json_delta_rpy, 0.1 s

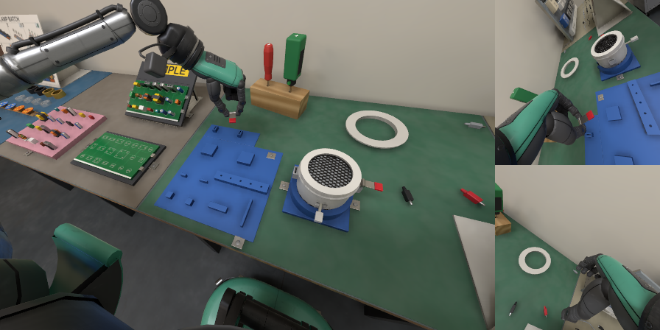R 538 -276 1101, 0 0 -100, 100 0 0, 82, tips 15 -1 125, 21 95 126, 4 95 125, -12 95 122, -27 92 108. L 504 225 917, 8 4 -100, -42 91 1, 4, tips 15 -33 124, 16 -59 126, 7 -45 64, -10 -42 57, -22 -41 51. Base. Head 22 40. Camera 184 32 1181, 53 29 -79, 36 -93 -9

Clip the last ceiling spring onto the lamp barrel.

{"left": {"position": {"x": -2.9, "y": -6.7, "z": 2.9}, "rotation": {"roll": 0.1, "pitch": -0.2, "yaw": -4.0}, "grip": 0.00}}
